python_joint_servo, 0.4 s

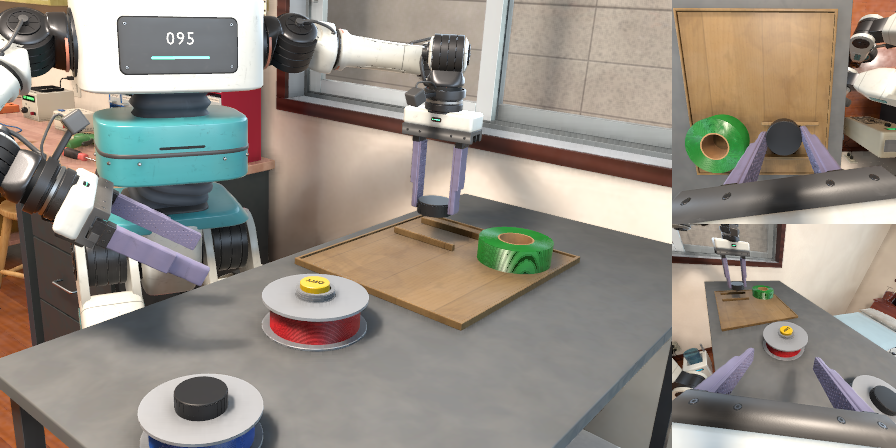R joints 46 33 -33 82 -82 74 -57, 559 -81 115, 13 86 -50, 99 -15 0, 109. L joints 50 79 -44 116 -93 99 -24, 371 394 84, 0 0 -100, -85 -53 0, 60. Torso joints 297. Base. Camera 1381 -262 443, -86 40 -32, 41 91 4
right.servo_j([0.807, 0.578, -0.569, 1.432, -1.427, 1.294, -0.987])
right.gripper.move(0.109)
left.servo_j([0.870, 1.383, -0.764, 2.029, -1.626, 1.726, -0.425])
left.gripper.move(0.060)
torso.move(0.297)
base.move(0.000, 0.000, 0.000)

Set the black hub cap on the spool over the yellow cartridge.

right.servo_j([0.805, 0.578, -0.569, 1.432, -1.426, 1.293, -0.989])
left.servo_j([1.125, 1.063, -0.946, 1.922, -1.694, 1.854, 0.030])
left.gripper.move(0.049)
